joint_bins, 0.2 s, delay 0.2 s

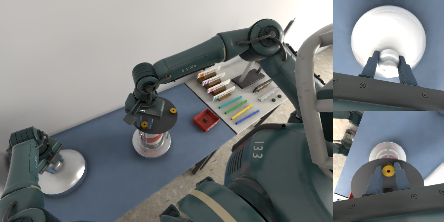R joints 120 -17 -117 71 -49 70 118, 407 150 282, 1 0 -100, 70 71 1, 24. L joints 71 55 -86 58 -93 74 -137, 522 478 90, 0 0 -100, 65 -76 0, 39. Torso joints 411. Base. Camera 122 315 766, 47 -43 -77, -56 -82 11

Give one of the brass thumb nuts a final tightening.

130 129 131 127 129 132 123 97 145 135 133 140 127 150 123 66 128 128 128 128
